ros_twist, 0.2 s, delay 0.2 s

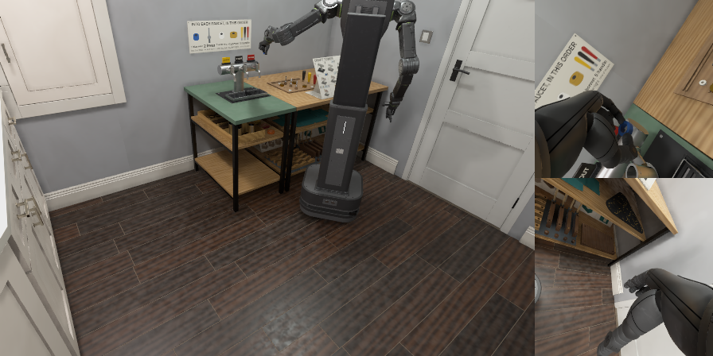R 163 -300 721, -7 -18 -98, 99 13 -9, 81, tips 13 -10 103, 18 89 104, 3 90 105, -11 90 102, -24 88 86. L 273 647 1041, 3 17 -98, -83 -54 -12, 8, tips 14 -24 90, 15 -53 92, 5 -37 57, -8 -35 51, -18 -34 46. Base. Camera -2036 72 1515, 82 18 -55, 24 -97 5

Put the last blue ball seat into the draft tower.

right_twist: {linear: {x: 0.000, y: 0.000, z: 0.000}, angular: {x: 0.00, y: 0.00, z: 0.00}}
right_gripper: {position: 0.081}
right_thumb: {thumb_x: 0.000, thumb_y: 0.000, thumb_z: 0.000}
right_index: {index_x: 0.000, index_y: 0.000, index_z: 0.000}
right_middle: {middle_x: 0.000, middle_y: 0.000, middle_z: 0.000}
right_ring: {ring_x: 0.000, ring_y: 0.000, ring_z: 0.000}
right_little: {little_x: 0.000, little_y: 0.000, little_z: 0.000}
left_twist: {linear: {x: -0.057, y: 0.041, z: -0.045}, angular: {x: -0.03, y: 0.15, z: 0.33}}
left_gripper: {position: 0.005}
left_thumb: {thumb_x: 0.000, thumb_y: 0.000, thumb_z: 0.000}
left_index: {index_x: 0.000, index_y: 0.000, index_z: 0.000}
left_middle: {middle_x: 0.000, middle_y: 0.000, middle_z: 0.000}
left_ring: {ring_x: 0.000, ring_y: 0.000, ring_z: 0.000}
left_little: {little_x: 0.000, little_y: 0.000, little_z: 0.000}
cmd_vel: {linear: {x: 0.000, y: 0.000}, angular: {z: 0.00}}
